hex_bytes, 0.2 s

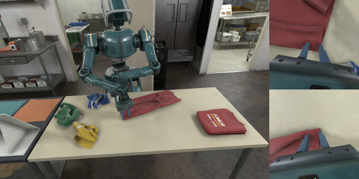R -94 702 783, 0 100 -1, -93 0 -37, 33. L -148 701 925, 7 98 -16, -93 1 -37, 33. Base. Camera 1524, -3 53 85, 100 5 0

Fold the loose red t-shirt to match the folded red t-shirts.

8087FE806800800800B30807800801800800800B3B800800800
